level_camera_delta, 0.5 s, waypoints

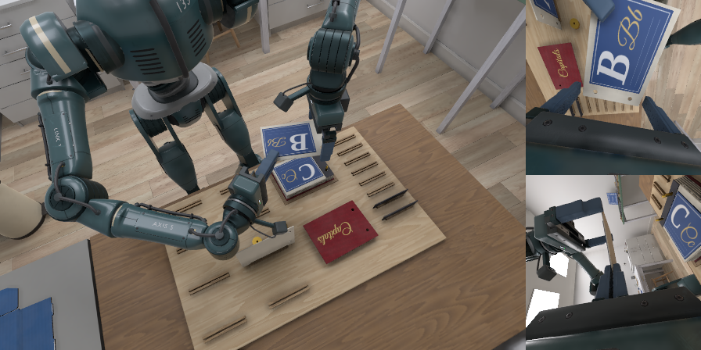R -19 512 338, 47 0 88, 0 100 0, 3. L 86 506 390, 0 100 -1, -12 1 99, 110. Base. Camera 700, -7 86 50, 100 8 0

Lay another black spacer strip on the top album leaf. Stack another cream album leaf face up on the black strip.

R500500500499500501497 L493500499500499500484 B500500500
